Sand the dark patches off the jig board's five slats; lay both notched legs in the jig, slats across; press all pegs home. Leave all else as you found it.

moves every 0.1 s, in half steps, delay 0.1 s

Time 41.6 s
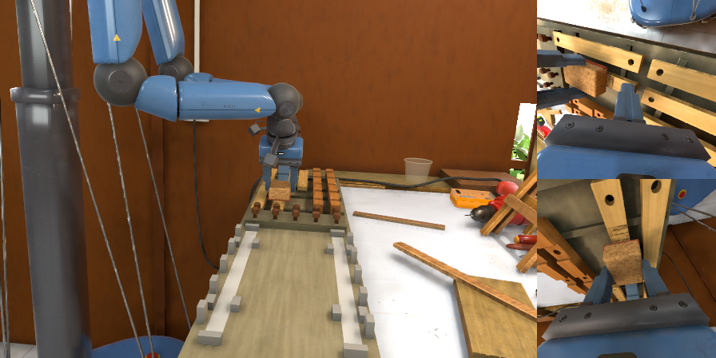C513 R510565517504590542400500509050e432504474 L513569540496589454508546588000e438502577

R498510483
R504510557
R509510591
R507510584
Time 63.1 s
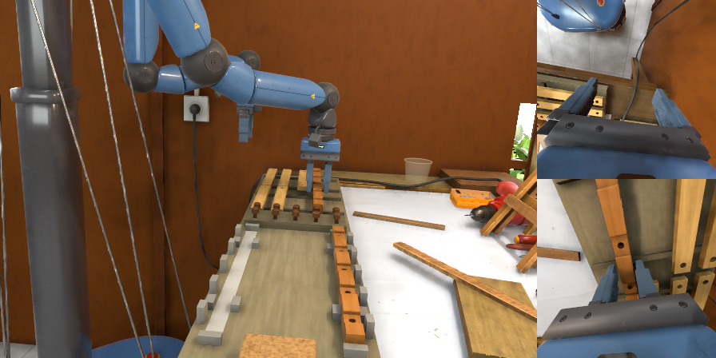C513 R535571535500600500400500509032e468493495 L485551611500600499509501600093e413504578

R499502501
hold
hold
R500500500
hold
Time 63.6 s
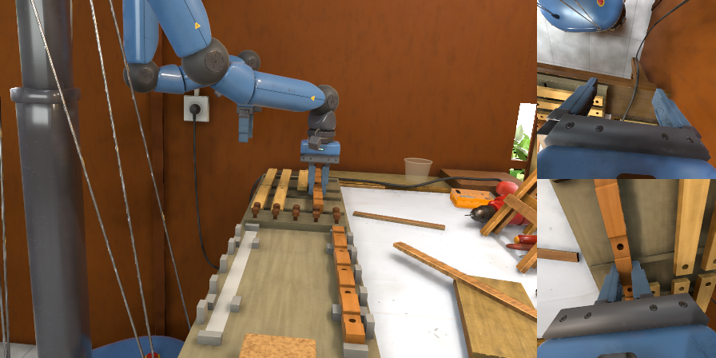C513 R535572535500600500400500509021e468493495 L485551611500600499509501600093e413504578

hold
R500472500
R499444496
R491444478
R482460454
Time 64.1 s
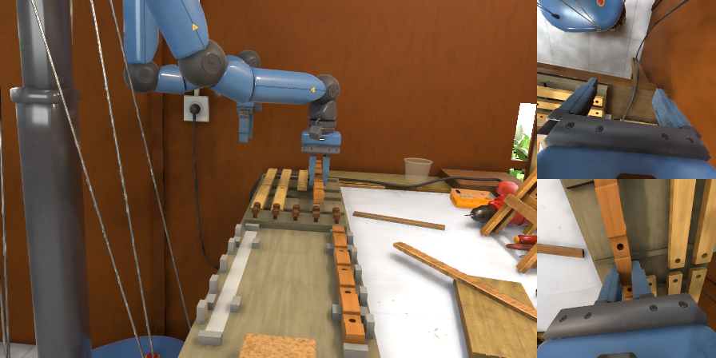C513 R534564534500600500400500509021e467494494 L485551612500600499509501600093e413504578

R471478423
R463492400
R458500388
R458500386
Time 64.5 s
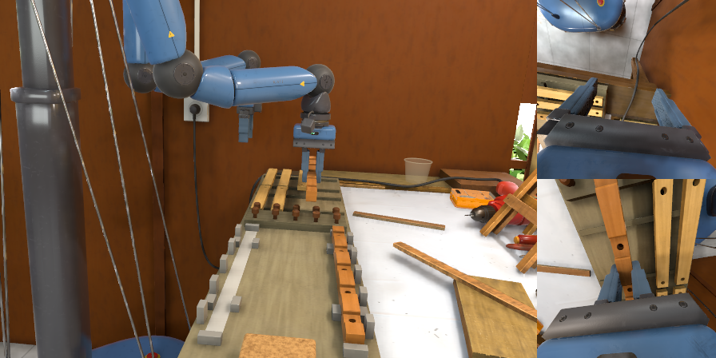C513 R528560516500600500400500509021e456500485 L485551612500600499509501600093e413504578

R458500388
R458502388
R458502388
R458500388
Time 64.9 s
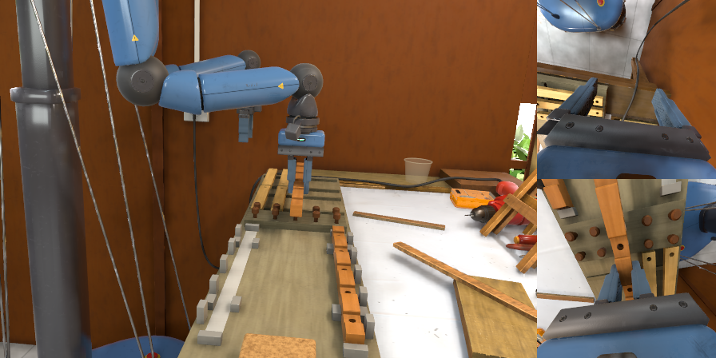C513 R518560491500600500400500509021e441503476 L485551611500600499509501600093e413504578

R460500387
R460500387
R460500387
R460500387
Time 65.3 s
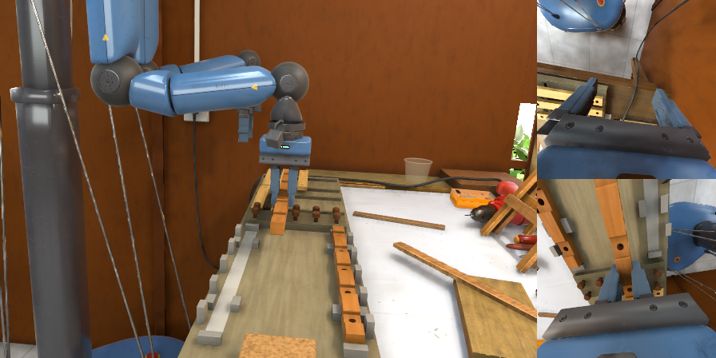C513 R509560466500600501400500509021e430504473 L485551611500600499509501600093e413504578

R458502386
R460500387
R460500387
R461500386
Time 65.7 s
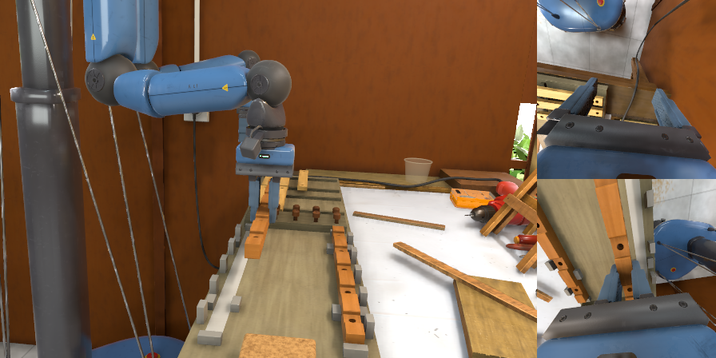C513 R500560441500600501400500509021e427504475 L485551612500600499509501600093e413504578

R461500388
R463504397
R473522424
R484536454
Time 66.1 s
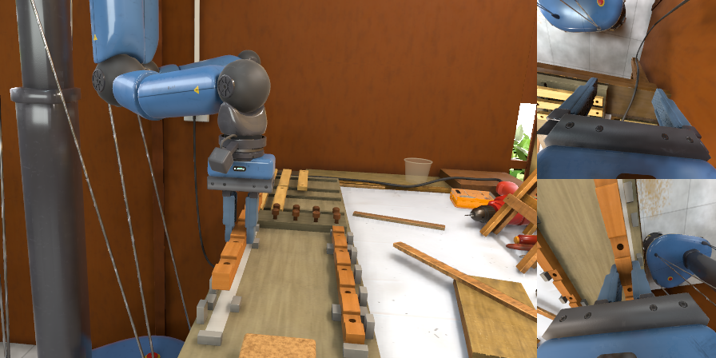C513 R492561419500600500400500509021e432504473 L485551611500600499509501600093e413504578

R494532479
R500520494
R500510500
R500502500
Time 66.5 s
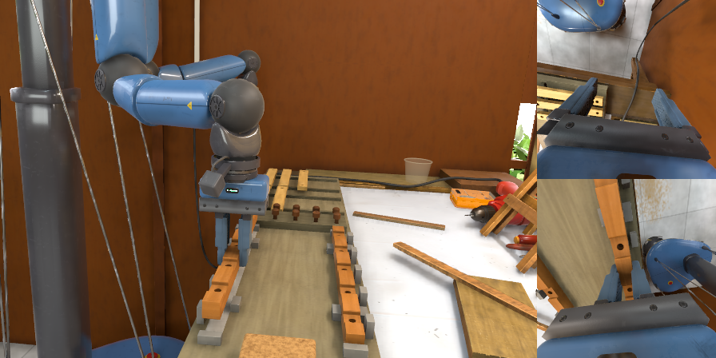C513 R490568415500600500400500509021e434504471 L485551611500600499509501600093e413504578

hold
hold
R500506497497500500500
R500512497
R500512497497500500500
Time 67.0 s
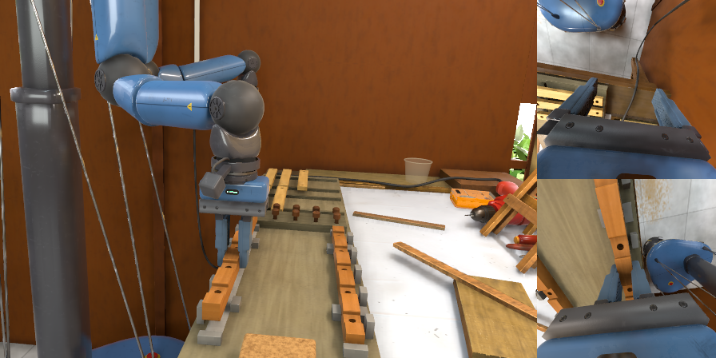C513 R490568414500600499400500509021e433504471 L485551611500600499509501600093e413504578

R500508497497500500500
R500506500
R500506503
R500504506
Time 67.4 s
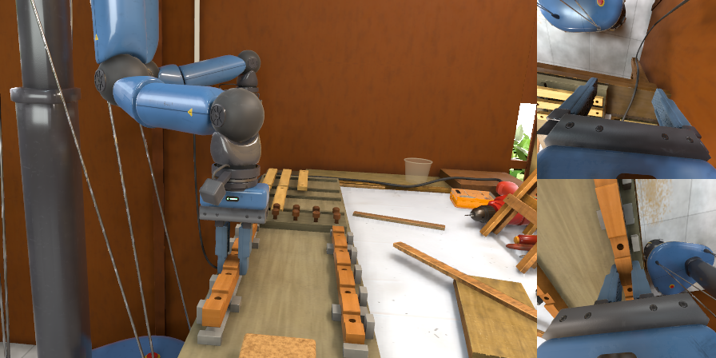C513 R490571414500600497400500509021e433504471 L485551611500600499509501600093e413504578

R500502506
R500506503
R499510501503500500500
R500512500504500499500
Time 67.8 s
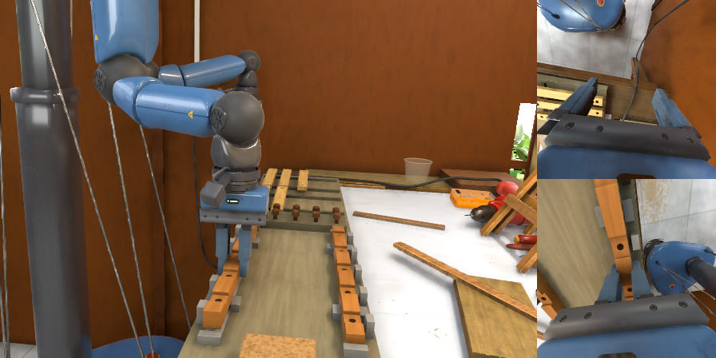C513 R490572415500600497400500509021e433504471 L485551611500600499509501600093e413504578

R500512500503500500500
hold
R500504500
hold
